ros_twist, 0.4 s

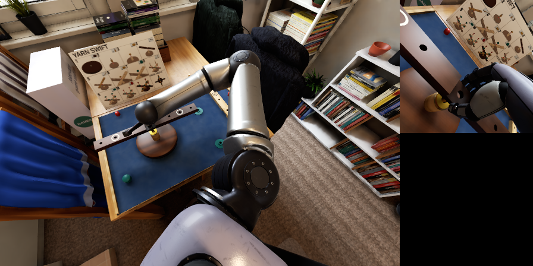R 476 -195 147, -1 2 -100, 92 -39 -1, 34, tips 13 16 104, 18 62 105, 3 62 105, -10 63 102. Base. Head -52 59. Camera 93 -55 664, 32 -40 -86, -78 -62 0

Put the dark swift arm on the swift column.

twist: {linear: {x: 0.000, y: 0.000, z: -0.024}, angular: {x: 0.00, y: 0.00, z: 0.00}}
gripper: {position: 0.019}
thumb: {thumb_x: 0.000, thumb_y: 0.000, thumb_z: 0.000}
index: {index_x: 0.000, index_y: 0.000, index_z: 0.000}
middle: {middle_x: 0.000, middle_y: 0.000, middle_z: 0.000}
ring: {ring_x: 0.000, ring_y: 0.000, ring_z: 0.000}
cmd_vel: {linear: {x: 0.000, y: 0.000}, angular: {z: 0.000}}
head: {pan: 0.00, tilt: 0.00}
